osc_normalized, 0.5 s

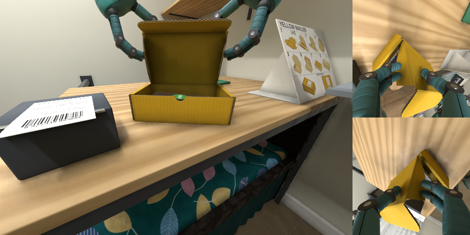R 534 -111 1007, 16 51 -85, -67 -57 -47, 41, tips 0 -30 146, 12 28 147, -12 28 147. L 558 75 1005, 6 -53 -85, 54 -69 48, 40, tips 0 29 145, 12 -28 146, -12 -29 146. Base. Head 0 25. Camera 192 0 977, 91 0 -42, 0 -100 0

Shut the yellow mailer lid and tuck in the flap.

[-0.224, 0.032, -0.255, 0.048, -0.440, 0.175, 0.39, 0.000, 0.000, 0.000, 0.000, 0.000, 0.000, 0.000, -0.007, 0.001, -0.220, 0.008, -0.262, -0.129, -0.423, -0.172, 0.38, 0.000, 0.000, 0.000, 0.000, 0.000, 0.000, 0.000, 0.000, 0.000, 0.000, 0.000, 0.000, 0.000, 0.000]
